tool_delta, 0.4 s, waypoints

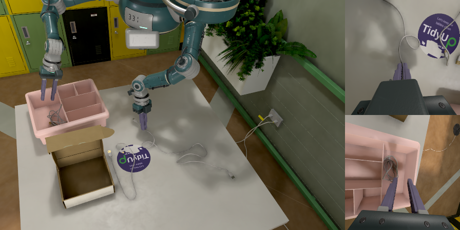R -451 849 855, -23 93 -30, -83 -34 -44, 28. L -36 977 835, 10 97 -22, -69 -9 -72, 3. Camera 1762, 7 72 69, 99 -10 0

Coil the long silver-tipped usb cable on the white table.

R500500500500500500500 L436450485501482486497
